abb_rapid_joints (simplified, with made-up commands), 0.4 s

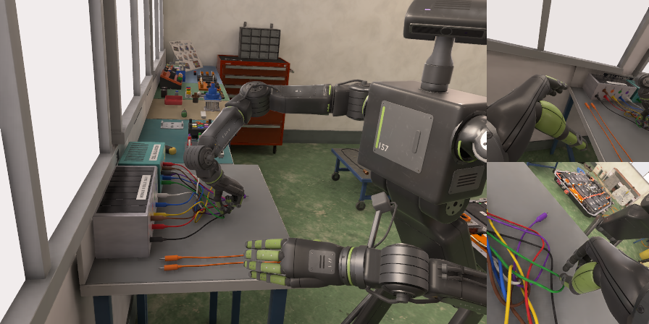R joints 87 36 -112 73 -69 100 31, 435 -286 31, 0 -7 -100, -100 -8 0, 0, tips 15 37 123, 16 56 124, 7 43 69, -10 41 61, -21 40 55. L joints 32 50 -27 99 102 -42 14, 526 162 191, -2 -85 -53, -96 17 -23, 96, tips 15 12 123, 21 -106 124, 4 -106 125, -13 -107 122, -28 -104 102. Torso joints 455. Base. Camera 872 685 602, -42 -83 -36, -90 42 6
T_ROB_R: MoveAbsJ [87.2,36.4,-112.4,73.1,-69.0,100.1,30.9], v10, fine, tool0;
T_ROB_R: g_MoveTo 0.0;
T_ROB_R: Set_thumb [15.2,36.9,123.4];
T_ROB_R: Set_index [16.2,55.8,124.5];
T_ROB_R: Set_middle [6.6,43.4,68.8];
T_ROB_R: Set_ring [-9.9,40.7,61.1];
T_ROB_R: Set_little [-21.2,40.4,54.7];
T_ROB_L: MoveAbsJ [31.7,50.3,-26.9,99.4,101.7,-42.4,14.1], v10, fine, tool0;
T_ROB_L: g_MoveTo 96.0;
T_ROB_L: Set_thumb [15.0,12.0,123.1];
T_ROB_L: Set_index [21.1,-105.7,124.2];
T_ROB_L: Set_middle [4.0,-106.2,125.3];
T_ROB_L: Set_ring [-12.6,-106.9,121.5];
T_ROB_L: Set_little [-28.2,-104.4,102.2];
Set_torso [454.7];
Set_base [0.0,0.0,0.0];

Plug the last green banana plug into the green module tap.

T_ROB_R: MoveAbsJ [89.6,39.5,-114.7,71.8,-69.5,101.9,28.3], v150, fine, tool0;
T_ROB_R: g_MoveTo 4.2;
T_ROB_R: Set_thumb [15.4,32.4,124.7];
T_ROB_R: Set_index [15.2,60.8,125.5];
T_ROB_R: Set_middle [6.6,43.9,73.6];
T_ROB_R: Set_ring [-9.9,40.7,63.1];
T_ROB_R: Set_little [-21.3,39.5,59.9];
T_ROB_L: MoveAbsJ [31.6,50.2,-26.9,99.3,101.7,-42.4,14.1], v10, fine, tool0;
